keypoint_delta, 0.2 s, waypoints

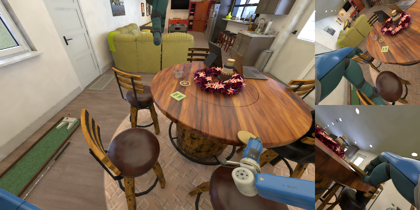R 462 517 344, 57 54 62, 36 -84 40, 7, tips 15 34 124, 21 57 125, 4 57 126. L 3 63 356, 0 100 0, -5 0 -100, 96, tips 16 36 106, 21 -130 107, 4 -131 108. Base. Head 3 39. Camera 530, 0 62 78, 100 0 0

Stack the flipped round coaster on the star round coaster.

R500500500501496502496509496t501513496i499490496m500493497 L501500502499501499499501499t500498502i500503502m500503503 B501500500 E497498
